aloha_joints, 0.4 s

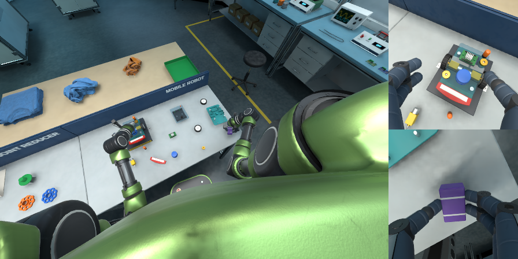R joints 42 1 87 38 -100 75, 398 -415 911, 0 0 -100, -40 -91 0, 29, tips 0 -23 145, 12 23 146, -12 23 146. L joints 5 -11 118 23 -56 94, 556 274 1085, 59 39 -71, 52 -85 -3, 92, tips 0 55 146, 12 -54 147, -12 -54 147. Torso joints 816. Base. Camera 91 -21 1800, 41 -14 -90, -33 -94 0
[0.092, -0.186, 2.051, 0.406, -0.969, 1.646, 0.73, 0.000, 0.055, 0.146, 0.012, -0.054, 0.147, -0.012, -0.054, 0.147, 0.730, 0.020, 1.521, 0.666, -1.744, 1.306, 0.23, 0.000, -0.023, 0.145, 0.012, 0.023, 0.146, -0.012, 0.023, 0.146, 0.816, 0.000, 0.000, 0.000]

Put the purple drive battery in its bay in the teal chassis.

[0.378, -0.138, 1.944, 0.661, -1.589, 1.538, 0.47, 0.000, 0.038, 0.146, 0.012, -0.036, 0.147, -0.012, -0.036, 0.147, 0.546, 0.127, 1.544, 0.637, -1.409, 1.939, 0.11, 0.000, -0.009, 0.140, 0.012, 0.011, 0.142, -0.012, 0.011, 0.142, 0.816, 0.000, 0.000, 0.000]
